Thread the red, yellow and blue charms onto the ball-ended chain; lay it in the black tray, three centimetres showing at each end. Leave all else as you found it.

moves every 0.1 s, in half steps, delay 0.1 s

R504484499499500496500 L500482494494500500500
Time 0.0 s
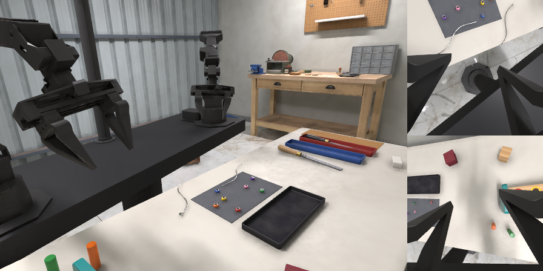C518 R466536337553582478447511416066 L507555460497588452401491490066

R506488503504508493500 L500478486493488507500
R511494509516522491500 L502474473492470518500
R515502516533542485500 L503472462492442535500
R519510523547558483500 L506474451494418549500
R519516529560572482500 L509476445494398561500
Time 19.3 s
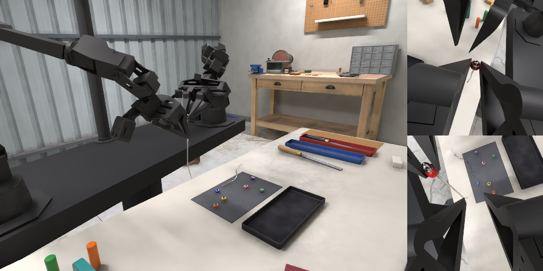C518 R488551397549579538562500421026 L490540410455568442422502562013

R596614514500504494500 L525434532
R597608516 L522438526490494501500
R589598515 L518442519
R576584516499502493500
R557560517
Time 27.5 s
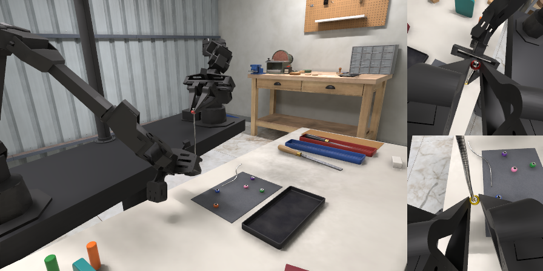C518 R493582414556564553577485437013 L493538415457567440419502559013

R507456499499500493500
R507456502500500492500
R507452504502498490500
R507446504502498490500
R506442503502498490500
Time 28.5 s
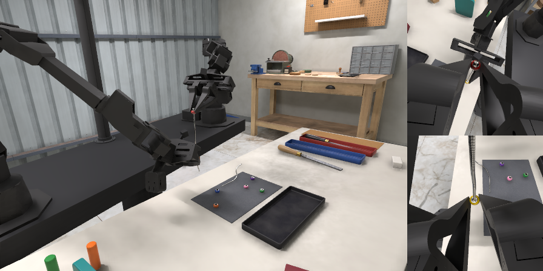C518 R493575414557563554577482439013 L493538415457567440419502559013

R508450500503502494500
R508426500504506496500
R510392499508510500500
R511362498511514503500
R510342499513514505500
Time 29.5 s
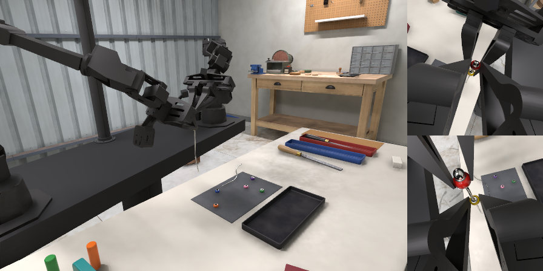C518 R493547414555565553568501427013 L493538415457567440419502559013

R506436495500500492500
hold
hold
L501460501
L510454510
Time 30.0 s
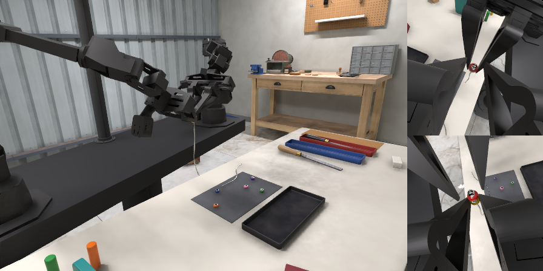C518 R492543414554565553569501428013 L493538415457567440419502559026

R509460495 L519448523489500500500
R516466491502504493500 L533456535490498498500
R523472487503506494500 L547472541490496498500
R532470481503508494500 L554526529499494496500
R538470476503510494500 L552580511506494495500
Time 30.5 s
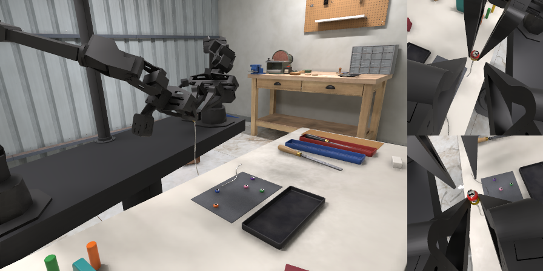C518 R493542413555565552568501427013 L497539420458568440420503560026

R540464473503510494500 L551614493510494493500
R540460473502510493500 L549638482513494493500
R540460473502510493500 L548642472512494492500
R539460474502510493500 L545630463507494493500
R536462477502510493500 L531616460503496492500
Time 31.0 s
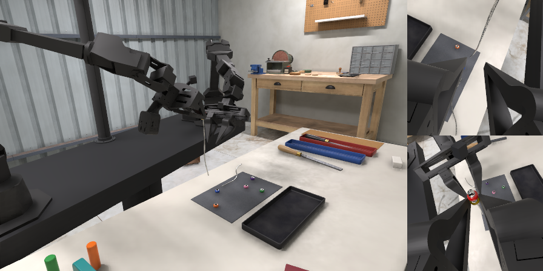C518 R499539409558564550564501423013 L506565419463575445418501557026

R530466480 L515594458500498494500
R524468485 L501566463
R517472489 L492538469
L489510474
hold
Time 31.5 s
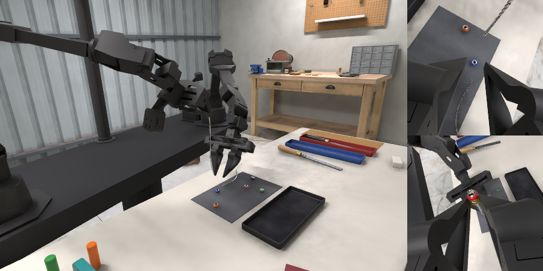C518 R503538407560564548562501422013 L509586414466578448417500556026

hold
hold
hold
hold
hold
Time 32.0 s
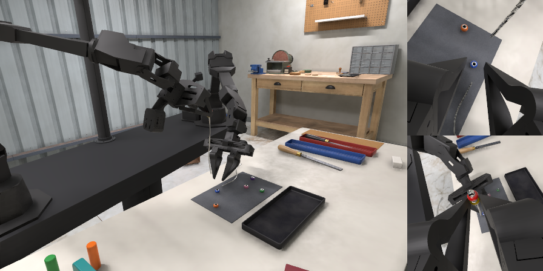C518 R503538407560564548562501422013 L508587413466578448417500556026

hold
hold
R506474497 L493480484
R503474500 L491490481
R503472500 L489500480494502500500
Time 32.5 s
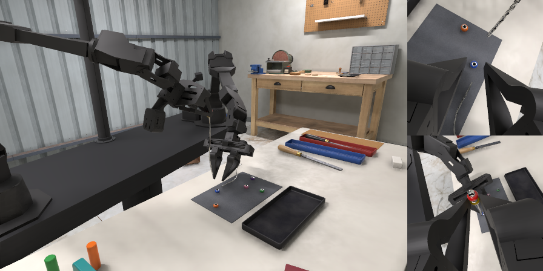C518 R503538407560564548562501422013 L508587413466578448417501556026

L486508480
R501472501502500493500 L488510481496502501500
L489510483
L493502484
L496496484
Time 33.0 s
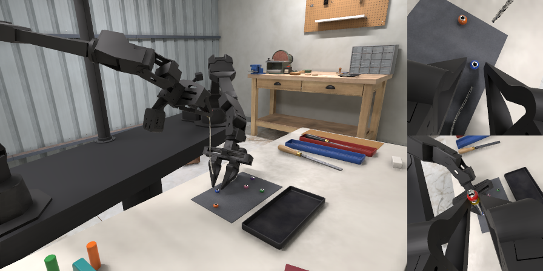C518 R503538407560564548562502421013 L507594412465579449417499556026

L498486486
hold
hold
hold
L499478487494500500474
hold
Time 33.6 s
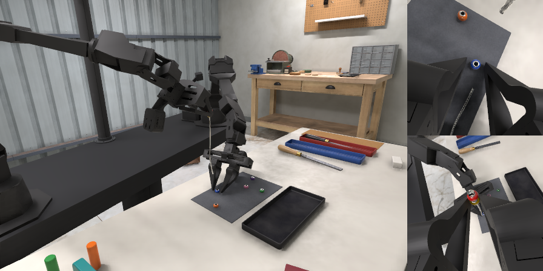C518 R503538407560564548562502421013 L507596412465578449417499556026

L499478487
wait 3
L499452484492500500500
L501430483489500500500
L503416486484500504500
L506406489477500505500
L506406492473500509500
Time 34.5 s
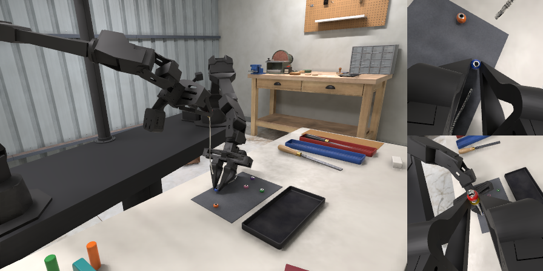C518 R503538407560564548562502421013 L506594412463578448418499557013

L509418492471500510500
L506428489474500511500
L505434487
L502440487483498505500
hold
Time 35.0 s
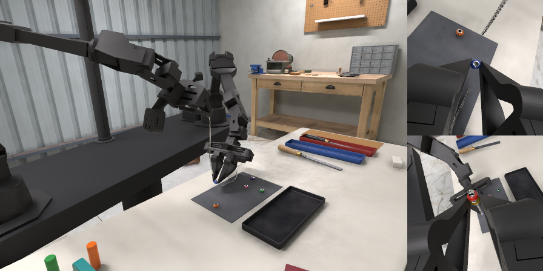C518 R503538407560564548562502421013 L506588412458569441419500558013

hold
hold
L502460484489506494500
L498472480488514487500
L494472473482526475500
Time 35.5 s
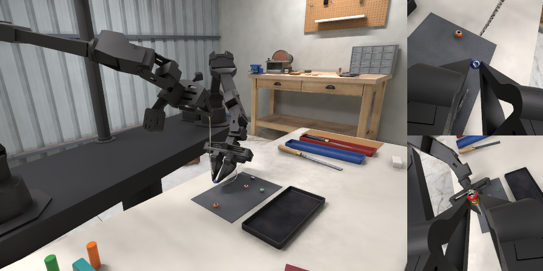C518 R503538407560564548562502421013 L505588412458568440419500558013

L491476467478534468500
L488474470478534468500
L488468473481530474500
L494448476484518483500
L499430479485508490500
